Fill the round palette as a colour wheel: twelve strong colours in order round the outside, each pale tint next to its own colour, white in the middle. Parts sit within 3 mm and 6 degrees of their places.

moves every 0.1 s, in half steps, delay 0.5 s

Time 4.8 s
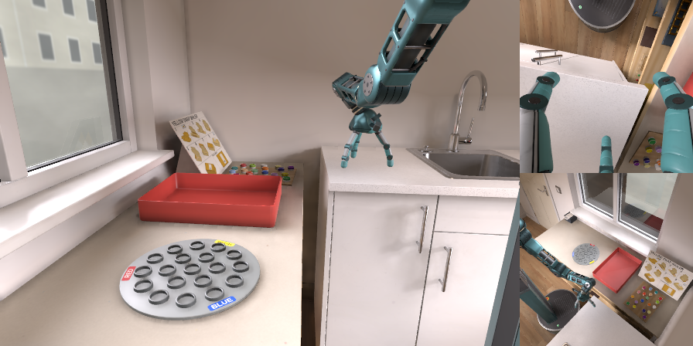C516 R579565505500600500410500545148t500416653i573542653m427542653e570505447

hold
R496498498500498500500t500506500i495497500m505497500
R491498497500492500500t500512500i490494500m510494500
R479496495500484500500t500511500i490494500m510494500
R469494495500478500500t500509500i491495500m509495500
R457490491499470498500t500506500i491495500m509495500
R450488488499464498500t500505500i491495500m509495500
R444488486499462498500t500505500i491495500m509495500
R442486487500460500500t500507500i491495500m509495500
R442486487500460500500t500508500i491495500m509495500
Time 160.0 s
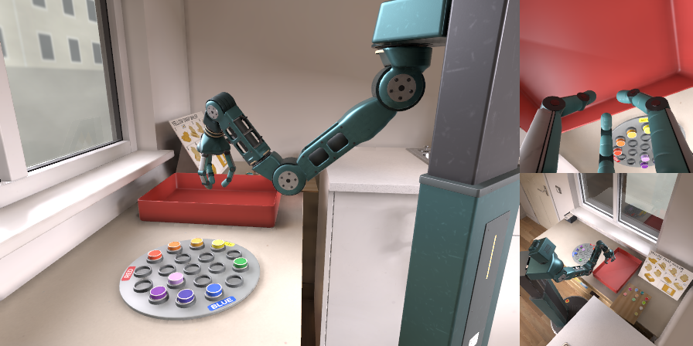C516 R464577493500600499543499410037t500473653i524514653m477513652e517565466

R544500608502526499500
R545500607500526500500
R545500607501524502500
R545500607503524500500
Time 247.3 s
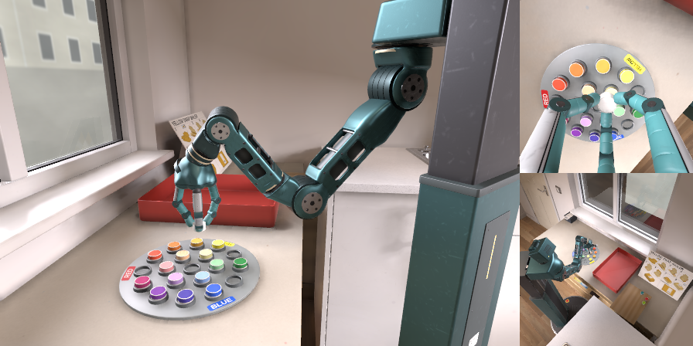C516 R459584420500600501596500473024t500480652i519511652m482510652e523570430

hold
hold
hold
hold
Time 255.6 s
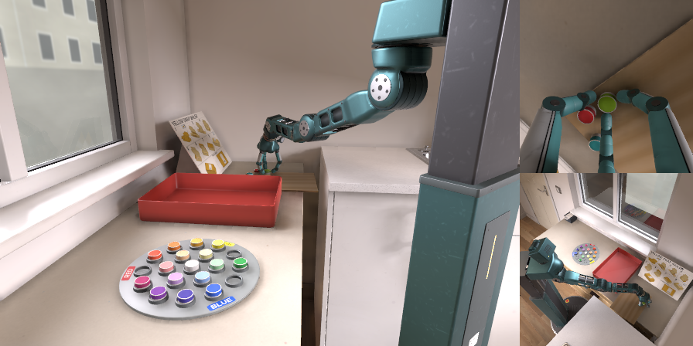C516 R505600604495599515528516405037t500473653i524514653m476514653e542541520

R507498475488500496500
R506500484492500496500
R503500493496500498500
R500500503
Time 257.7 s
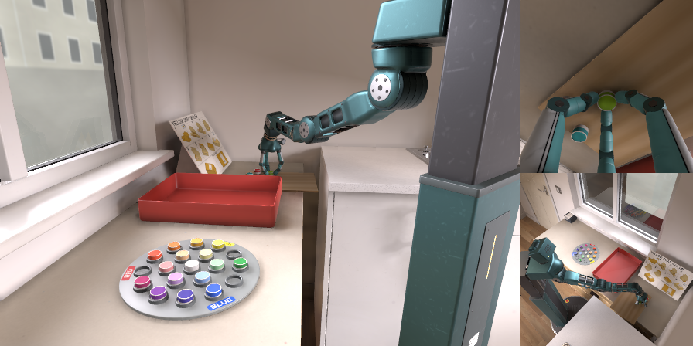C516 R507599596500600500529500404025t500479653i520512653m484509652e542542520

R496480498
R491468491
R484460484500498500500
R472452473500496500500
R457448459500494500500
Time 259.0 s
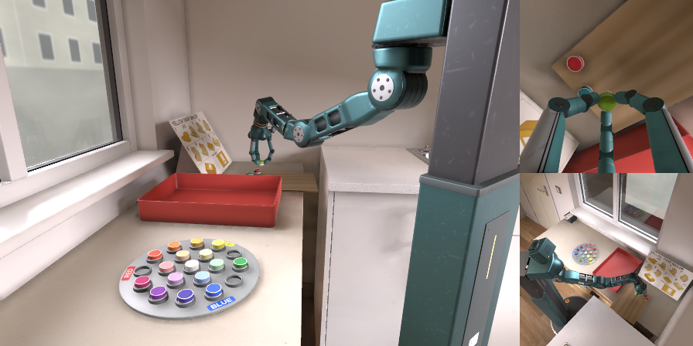C516 R493582582500600500535500406025t500479653i520512653m485509652e534545513

R431498412499486498500i489492495
R436500408500488500500t500510496i489491495
R441500405498488501500i488491495m510495496
R444498402498486501500i488491494
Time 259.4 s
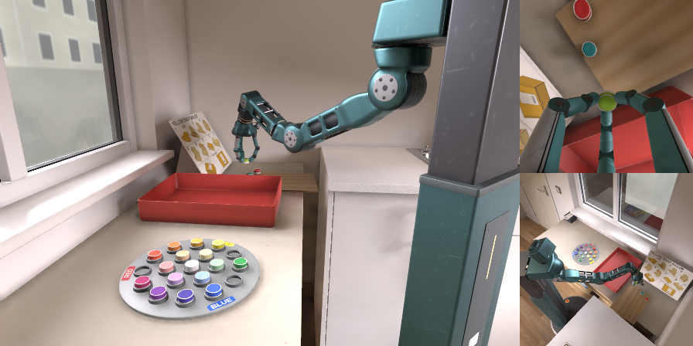C516 R477578566500600501543501410025t500479653i520512652m485509652e525547504

R452500399500486500500i488491494m510494495
R460502397500486500500t500511496i488490494m511494495
R464500393500488500500i487490493
R472500390497488500500t500511495i487490493m511494494
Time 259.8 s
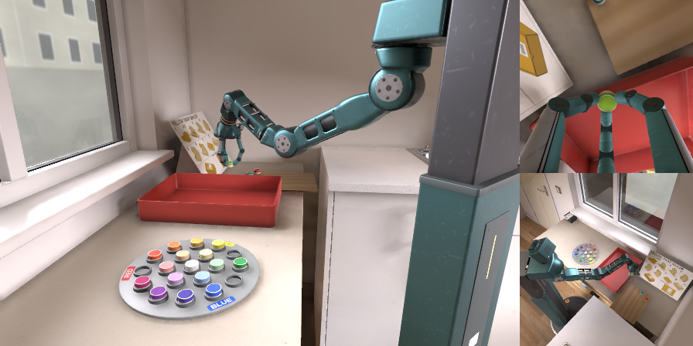C516 R463577547500600501551501414025t500479653i520512652m485509652e518550494

R484500389497486500500i487490493
R491500389500486500500i487490493m512494494
R500500388500486500500t500512495i486489493
R507500388499486498500i486489493
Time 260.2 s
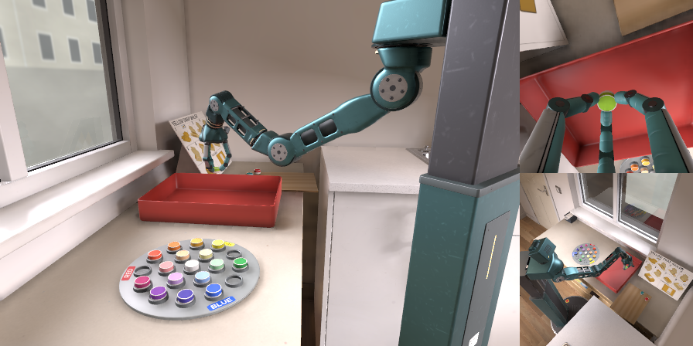C516 R454577526500600501559501419024t500479653i520511653m485509652e514554483

R517500391499488498500i486489493m512493494
R521498390500486500500i486489493
R528500390500486500500i486489493
R534500391499486498500i486489493
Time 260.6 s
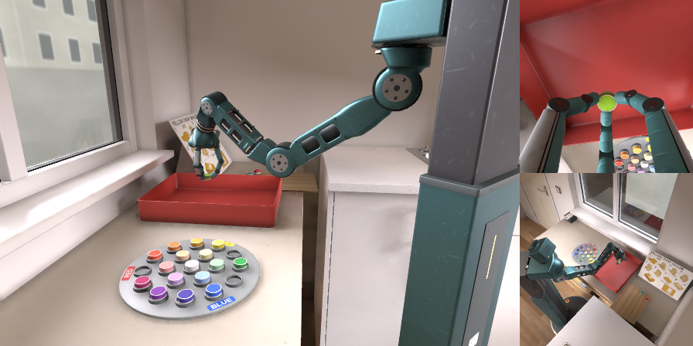C516 R451577503499600501567501425024t500479652i520511653m485509652e513559471

R538502393499486498500i486489493
R540502397497482500500i486489493
R544506399499476498500i486489493
R545510403499470498500i486489493
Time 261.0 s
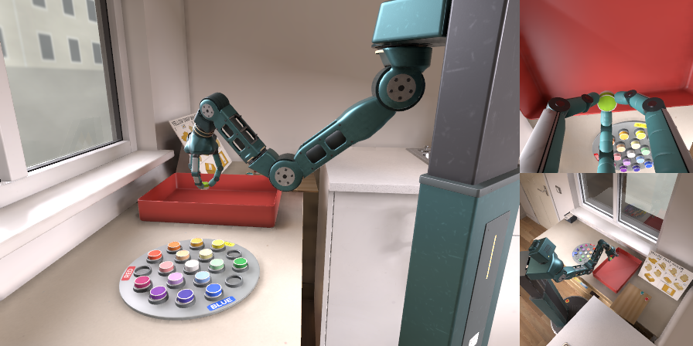C516 R454577481499600501574501432024t500479652i520511653m485509652e516565459

R539512419499468498500i486489493
R531512439499470498500i486489493m512494494
R526512450500472500500i486489493
R526514450500476500500i486489493m512494494
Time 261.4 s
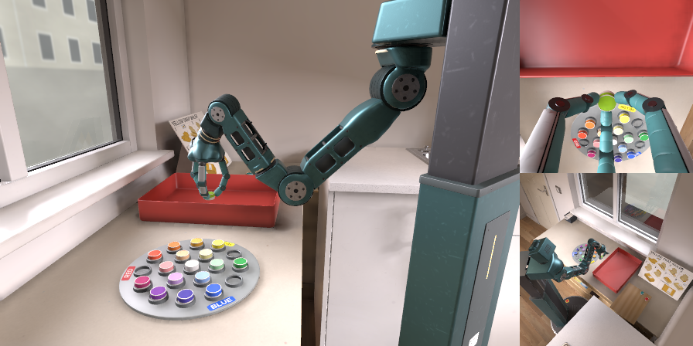C516 R462577459499600500581501441024t500479652i520511653m485509652e521570448

R531524437499490498500i486489493m512494494
R538534425499506498500t501512495i486488493m512494494
R537544430500512500500t501512495i486488492m512494494
R529546448498512501500t501512495i486488492m512494494
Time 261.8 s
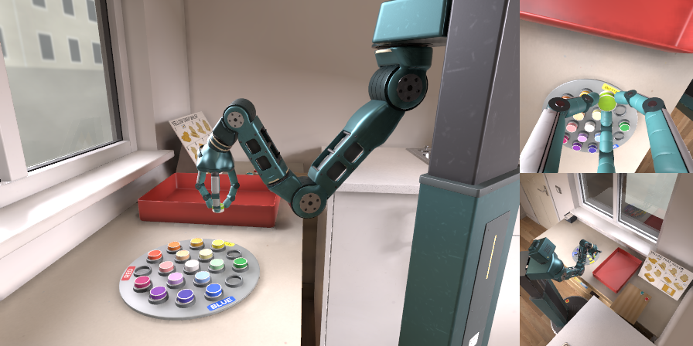C516 R470580444500600500592500460024t500479652i520511653m485509652e527575442

R517540471t501512495i486488492m512494494
R506530488t501512495i486488493
R502518496t501512495i486488493
Rt501512495i486488493
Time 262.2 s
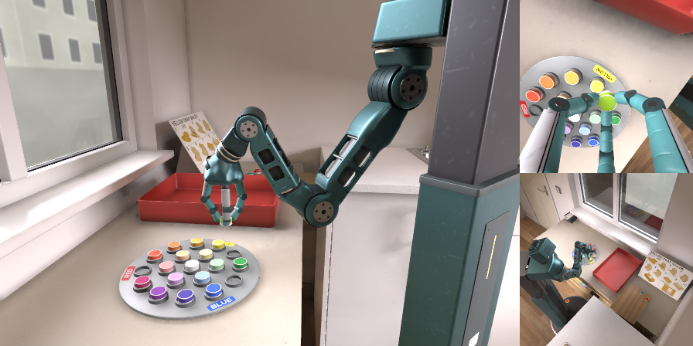C516 R477585430500600500593500464024t500479652i520511653m485509652e535579436

Rt501512495i486488492m511494494
Rt501512495i486488492
R500500500t501512495i486488492
R500510500t501512495i486488493
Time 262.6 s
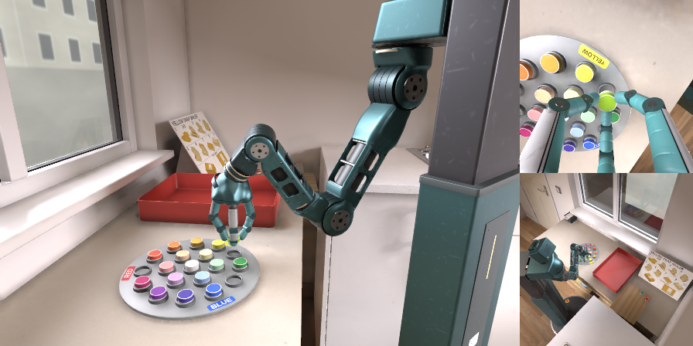C516 R480593425500600500592500460024t500479652i520511653m485509652e540582435

R499522498502498499500t501512495i486488492m511494495
R499526498t501512495i486488492m511494495
R499522498500500500500t501512495i486488492m511494495
R500518500t501512495i486488493
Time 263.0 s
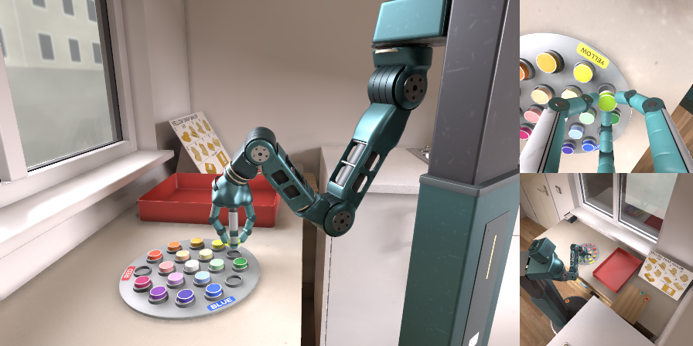C516 R480593425500600500592500460024t500479652i520511653m485509652e540582435

R500512500t501512495i486488493
Rt501512495i486488492m511494495
Rt501512495i486488492m511494495
Rt501512495i486488492m511495495
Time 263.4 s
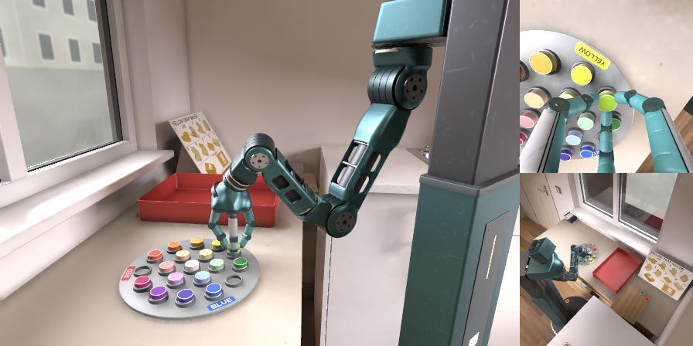C516 R480598424500600500592500461024t500479652i520511653m485509652e542583436

Rt501512495i486488492
Rt501512495i486488492m511495495
Rt501512495i486488492m511495495
Rt501509496i490491494m508496496
Rt500503499i496497499m503499499
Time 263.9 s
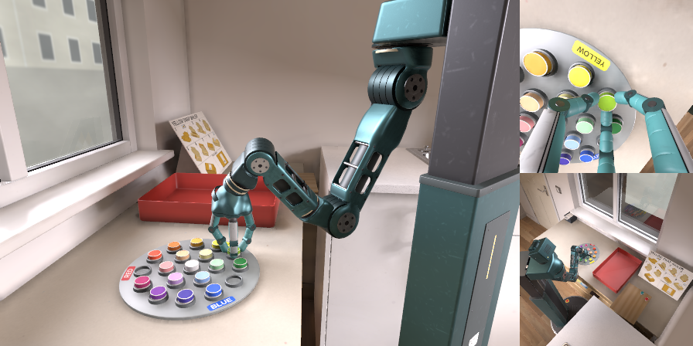C516 R480599424500600500592500460024t500479652i520511653m485509652e543584436

R500500500t500499500i501500500m499500500
Rt500499500m499501500
Rt500498500i501501500m498501500
Rt500498500i502501500m498501500
Rt500495500i504502500m494503500
Ri503502499
Rt500498499i501500499m495503500
hold
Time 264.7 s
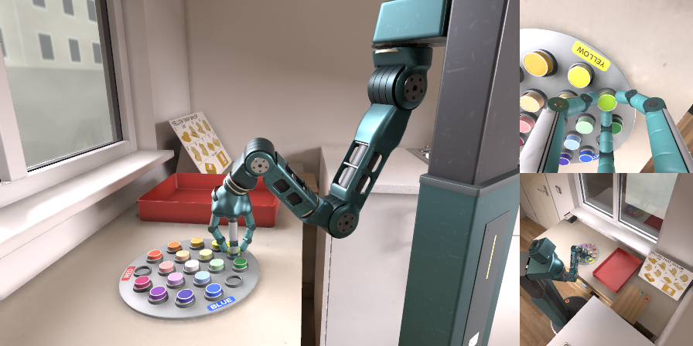C516 R480599424500600500592500460028t500477653i521512653m483510652e543584436

R500498500
R500490503
R498482504
R494470509500502500500
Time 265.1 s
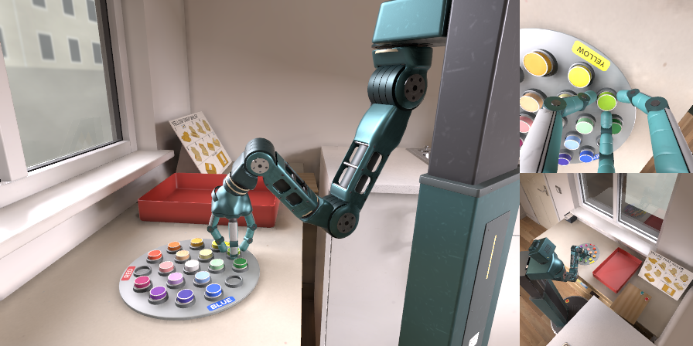C516 R480599424500600500592500460037t500473653i524514653m478512652e543584436

R487460516500504500500
R476450532500508500500
R465446548500510500500
R452448568500514500500
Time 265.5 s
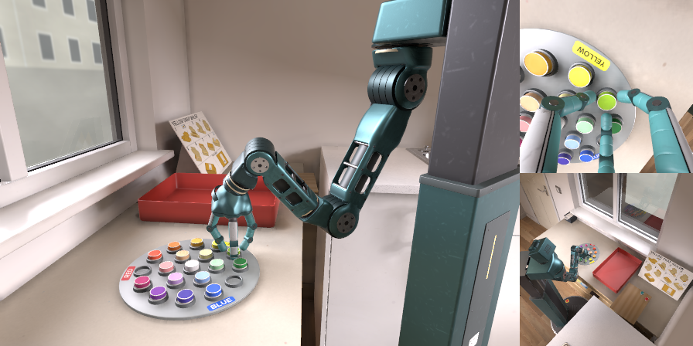C516 R480598425500600500592500460038t500473652i524514652m476514652e542583436

R441452580500516500500
R435460589500516500500
R436468593500514500500
R438476597501514502500
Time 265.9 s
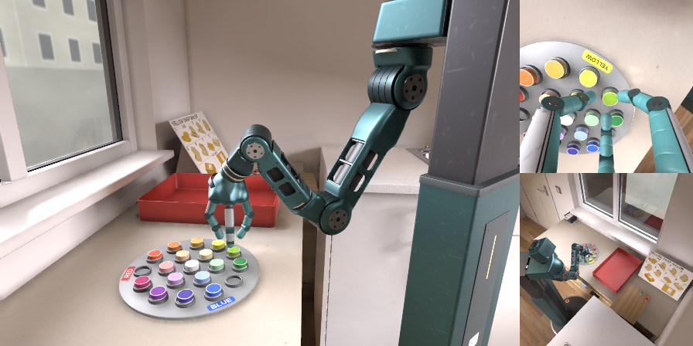C516 R476589429500600500590500457038t500473652i524514652m476514652e534579436

R439482598501514502500
R442490602501514502500
R443496603501514502500
R448500604501512502500
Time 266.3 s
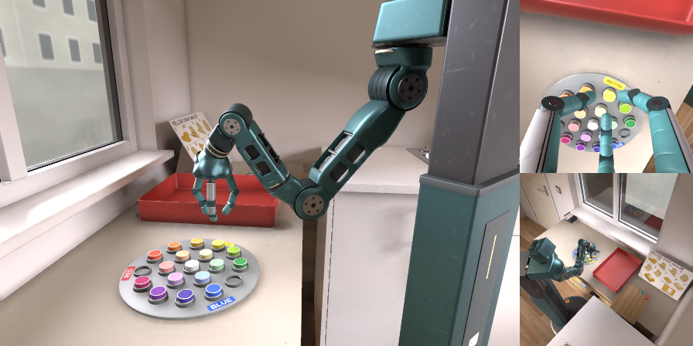C516 R464580445500600500585499448038t500473652i524514652m476514652e521571444

R455500607501512502500
R462498610501512502500
R468498612501512502500
R477500614501512502500
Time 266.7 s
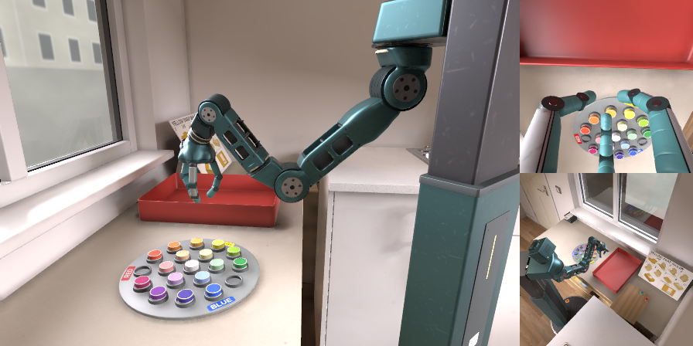C516 R452577466500600500580500439038t500473652i524514652m476514652e514563455

R485500615501512502500
R495500616501512502500
R506498617501512502500
R518500617501512502500
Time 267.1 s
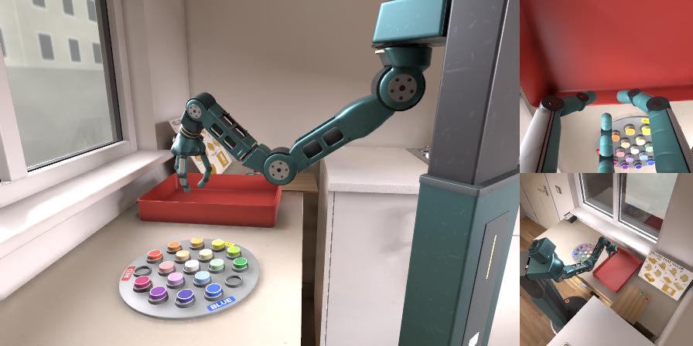C516 R443577488501600500574499433038t500473652i524514652m476514652e509555466

R526500614501512502500
R533500611501512502500
R542498610500512500500
R549500605500512500500
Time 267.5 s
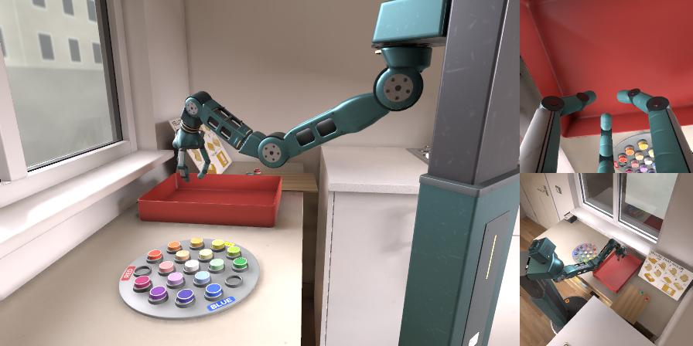C516 R440577512501600500568499427038t500473652i524514652m476514652e508546479

R555498603501512502500
R560500600503512500500
R566500598503512500500
R569506596504512502500
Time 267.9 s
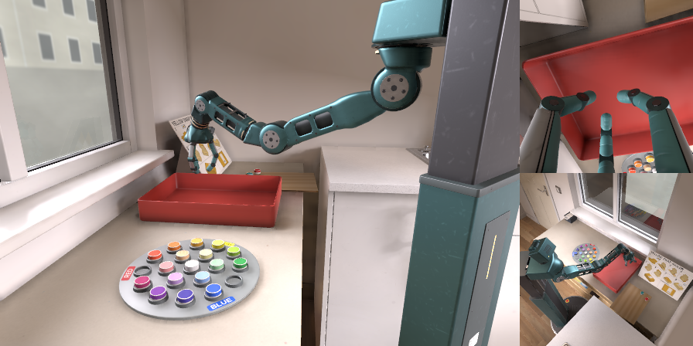C516 R446577535500600500561500421038t500473652i524514652m476514652e511541491

R570510593508512504500
R570518590511510505500
R571524587511510505500
R569534581509510506500
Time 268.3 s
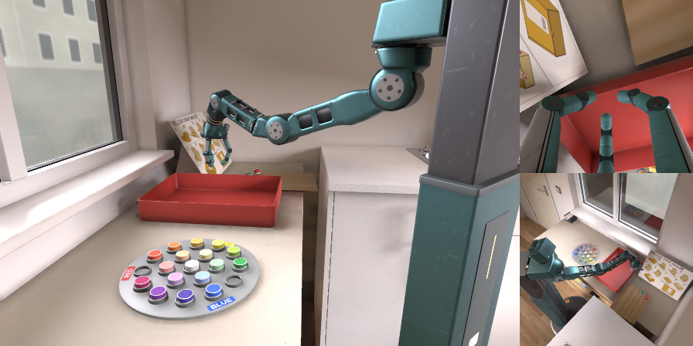C516 R457577556500600500555500416038t500473652i524514652m476514652e517537502

R563542573509510506500
R551548555507506503500
R536550541506504501500
R519542523
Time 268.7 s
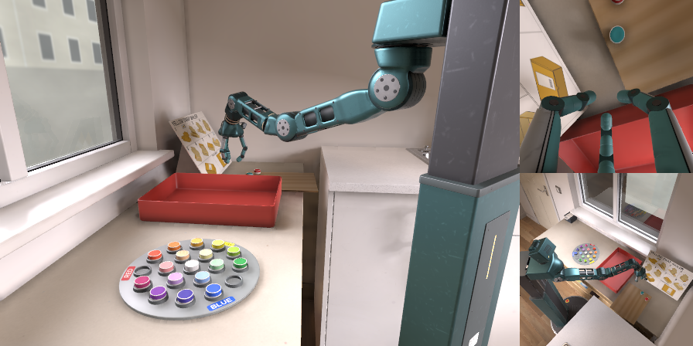C516 R471580575497600505548506412038t500473652i524514652m476514652e526539510

R508530511503502500500
R502516503
hold
hold
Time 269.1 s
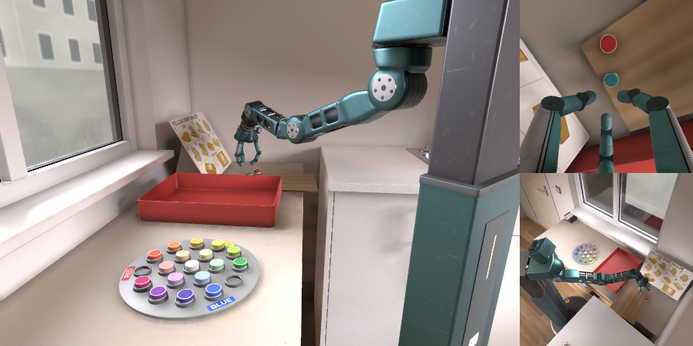C516 R483588589495599510542512410038t500473652i524514652m476514652e532541514

hold
R500510497
R500522497
R500526497
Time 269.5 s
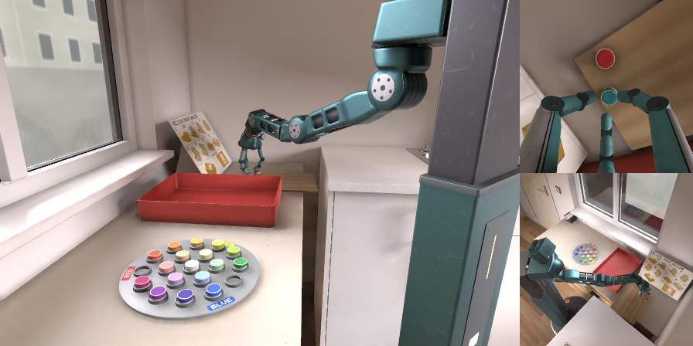C516 R485594592495599512541513410038t500473652i524514652m476514652e533541515

R500522500
R500516500
R500510500
R502504496497500500500
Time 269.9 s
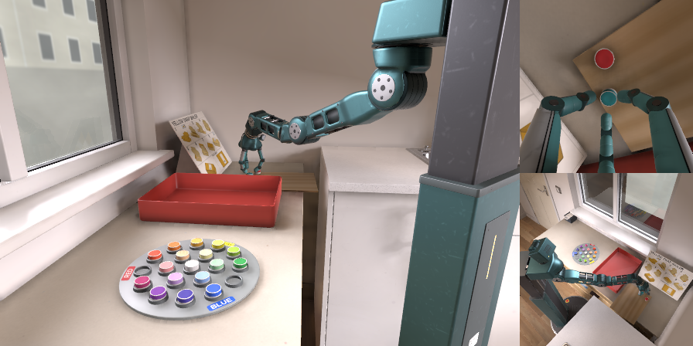C516 R485596591495599512541513410038t500473652i524514652m476514652e533542514

R505500489494500499500
R507498485493500497500
R508498480491500497500
R510500476489500495500
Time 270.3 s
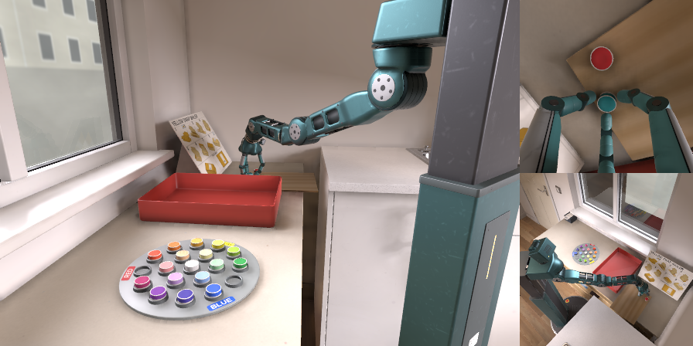C516 R485599591495599512541513410038t500473652i524514652m476514652e533542514

R510498476488500494500
R509500482489500495500
R505498489493500497500
R503500498
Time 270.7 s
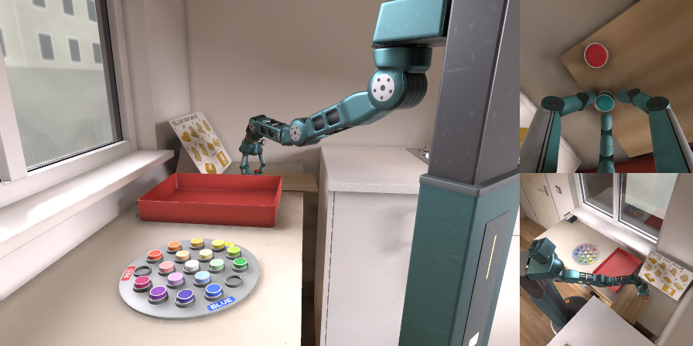C516 R486599588496600507541508409038t500473652i524514652m476514652e534543514

R500498503
R498498504
hold
hold
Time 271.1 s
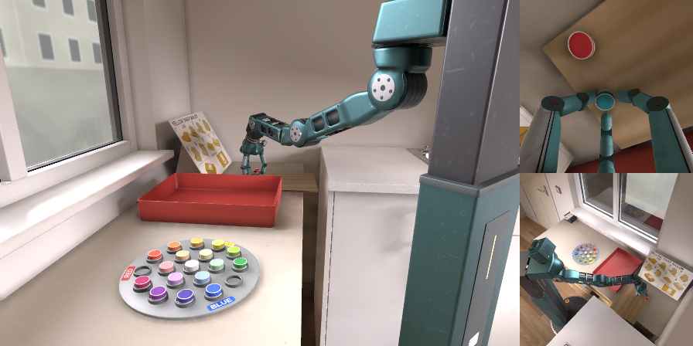C516 R488599584499600501542501409038t500473652i524514652m476514652e534544514

hold
R500502500t500504500i496498500m504498500
R500502500499500498500
Ri496498500m504498500
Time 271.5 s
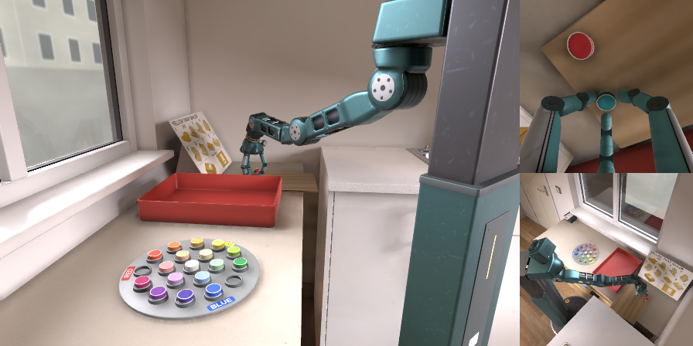C516 R488599585500600500542501409038t500473652i524514652m476514652e533542514

R498496501t500504500i496498500m504498500
R500490500i496498500m504498500
R499478498t500499500i501500500m504498500
R495466493t500501500i498499499m501499499
R490456485500498500500t500505498i493496497m506497497
R482446471500496500500t500509497i488493495m510494495
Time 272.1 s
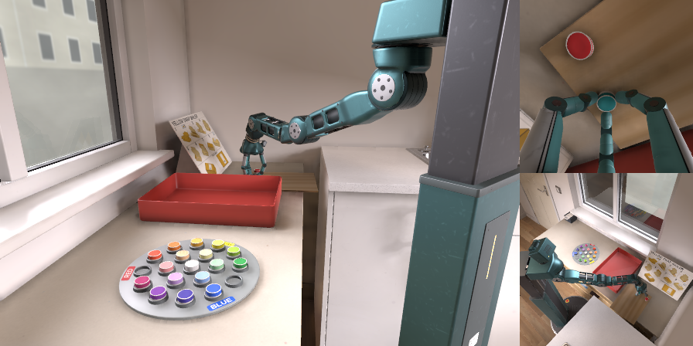C516 R488600585500600500542500409030t500477652i521512652m480512652e533541515

R475440457500494500500i489494495
R461440437500492500500i489494495
R450446421500490500500t500509496i488493494m511494494
R443458408499488498500t500510496i487492494m512493494
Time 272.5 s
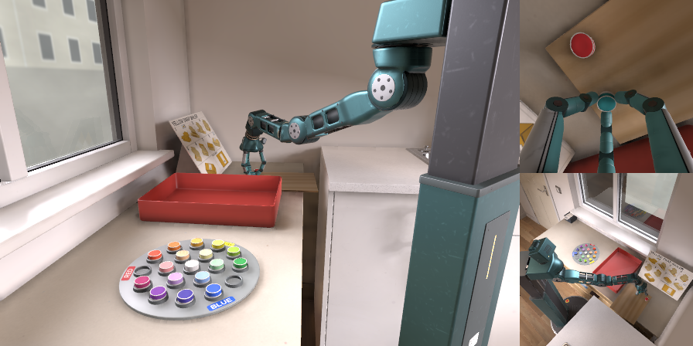C516 R487594584500600500542500409028t500477652i520512653m482510653e533542514

R441472402499486498500i486492493
R440484400497486500500
R444494398498486501500t500508496i488493494m510494495
R445498397500486500500t500507497i489494495m509495496
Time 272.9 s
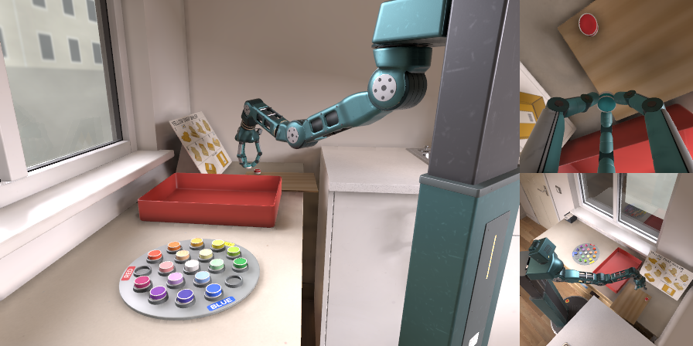C516 R481583574500600501546501411025t500479652i519511652m483510652e528546508

R448500395499484498500i490495495m508495496
R450500393497484500500
R455500393498484501500
R461500391500484500500
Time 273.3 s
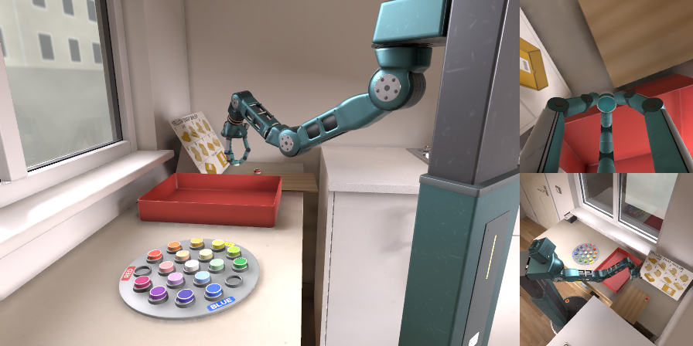C516 R469577554500600500554500416025t500479652i519511652m483510652e522550498

R465500388500484500500
R469500385500484500500
R474500386499484498500
R482500386499482498500
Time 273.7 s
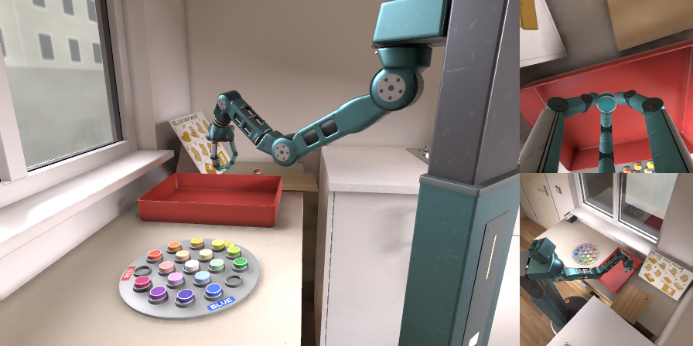C516 R459577532500600500563500422025t500479652i519511652m483510652e517555487

R488500384498482501500
R496500383498482501500
R501500382500482500500
R509500384499482498500
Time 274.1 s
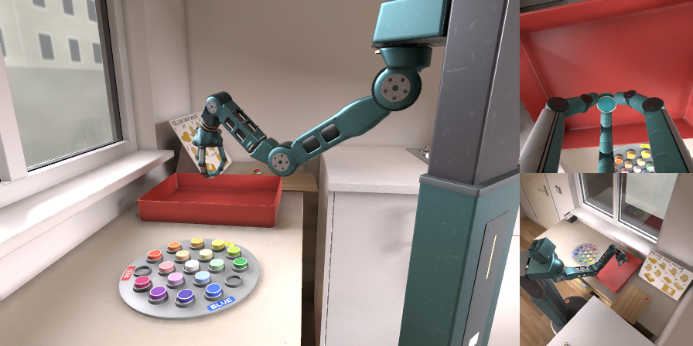C516 R452577509500600501571501430025t500479652i519511652m483510652e514558475

R515500385499482498500
R522500385499482498500i489495495m509495496
R526500384500482500500i490495496
R533500387498482501500
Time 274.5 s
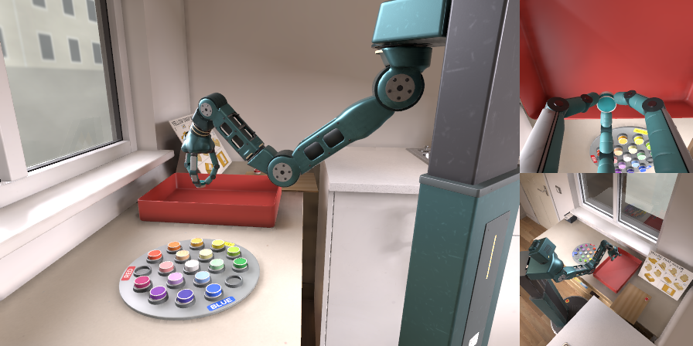C516 R450577485500600500580501440025t500479652i519511652m483510652e514562462

R537500389497482500500
R541502391499480498500i489495495
R542504393499480498500i489495495m508496496
R546508395499478498500i489495495
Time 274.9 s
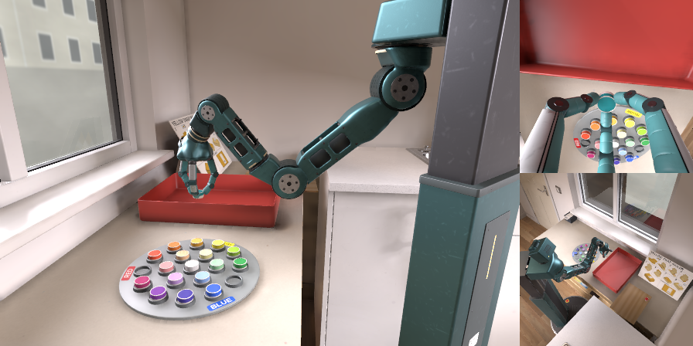C516 R454577461500600501587500450025t500479652i519511652m483510652e517566450

R548512394500478500500i489495495
R552518396500478500500i489495496
R551524399499478498500i489496496
R549530405499480498500i489495495m509495496
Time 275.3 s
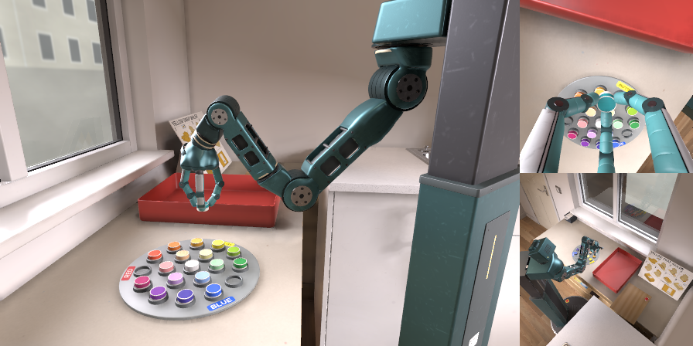C516 R461577439500600500593501463025t500479652i519511652m483510652e521570438

R544536413499480498500i488495495
R538542429500484500500i488495495
R529542448500488500500i488495495
R517538469498492501500i488495495
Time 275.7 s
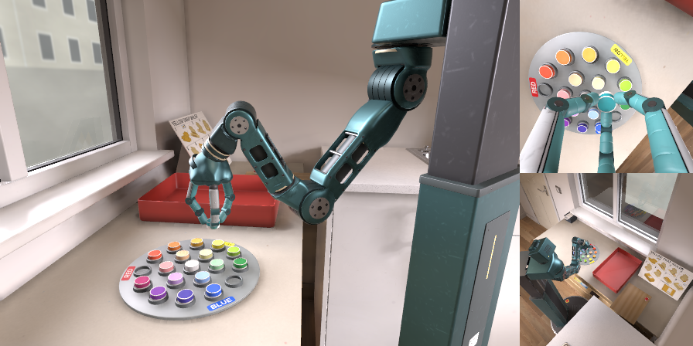C516 R472580417499600500597501477025t500479652i519511652m483510652e529574428

R507530485497496500500i488495495
R502518496i488495495
Ri488495495
Ri488495495
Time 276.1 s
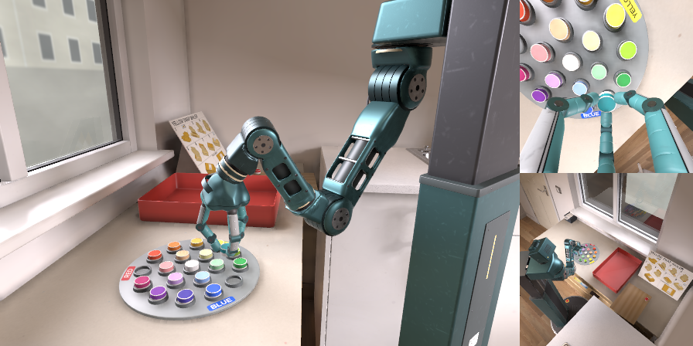C516 R480588401500600501599500490025t500479652i519511652m483510652e538578424

Ri488496495m509496496
R500500500i488496495
R500510500i488496495
R500522500i488496495
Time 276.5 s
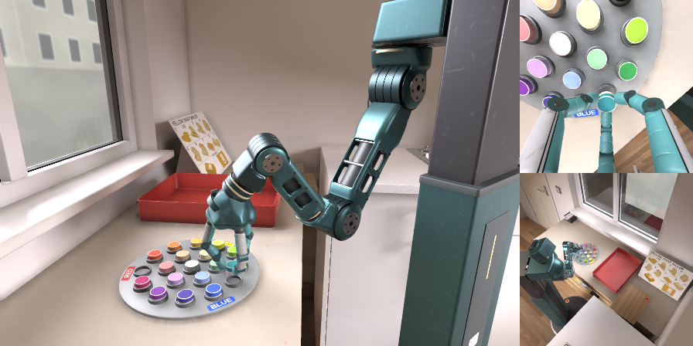C516 R482593398500600500600500492025t500479652i519511652m483510652e540579424

R501526502i488496495
R501522502i488496495
R500516500i488496495
R500510500i488496495
Ri488496495
